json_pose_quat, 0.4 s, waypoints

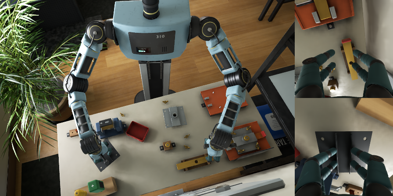R 527 -266 66, 1 -1 -100, 66 -75 1, 33, tips 19 -24 130, 19 25 131, -19 24 131, -19 -24 131. L 521 284 97, 5 0 -100, 100 1 5, 41, tips 19 29 131, 19 -29 131, -19 -29 131, -19 29 131. Base. Camera 720 46 1138, -43 -7 -90, -1 100 -7
{"right": {"position": [0.527, -0.266, 0.066], "rotation": [0.003, 0.935, 0.356, 0.002], "gripper": 0.033, "thumb": [0.019, -0.024, 0.130], "index": [0.019, 0.025, 0.131], "middle": [-0.019, 0.024, 0.131], "ring": [-0.019, -0.024, 0.131]}, "left": {"position": [0.521, 0.284, 0.097], "rotation": [0.017, 0.702, 0.712, 0.020], "gripper": 0.041, "thumb": [0.019, 0.029, 0.131], "index": [0.019, -0.029, 0.131], "middle": [-0.019, -0.029, 0.131], "ring": [-0.019, 0.029, 0.131]}, "base": [0.000, 0.000, 0.000]}

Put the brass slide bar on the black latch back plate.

{"right": {"position": [0.508, -0.246, 0.192], "rotation": [0.018, 0.922, 0.384, 0.050], "gripper": 0.018, "thumb": [0.019, -0.015, 0.128], "index": [0.019, 0.011, 0.127], "middle": [-0.019, 0.009, 0.126], "ring": [-0.019, -0.011, 0.127]}, "left": {"position": [0.533, 0.283, 0.091], "rotation": [0.010, 0.642, 0.767, 0.006], "gripper": 0.042}}
